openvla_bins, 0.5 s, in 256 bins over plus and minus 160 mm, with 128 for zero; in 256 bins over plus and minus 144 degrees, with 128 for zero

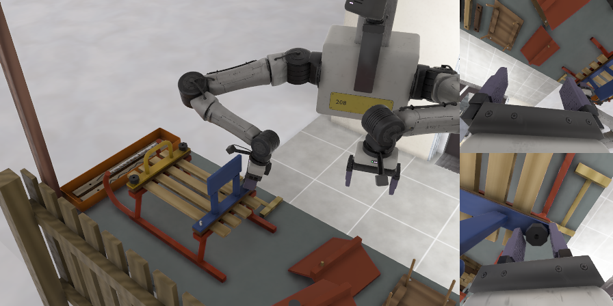R 70 96 1653, -26 74 62, 14 -61 78, 44. L 349 73 1184, 2 79 62, -95 -18 25, 94. Base. Camera 1298, -2 -79 -62

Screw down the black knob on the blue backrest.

127 126 131 128 89 97 120 128 128 128 128 128 128 255 128 128 128
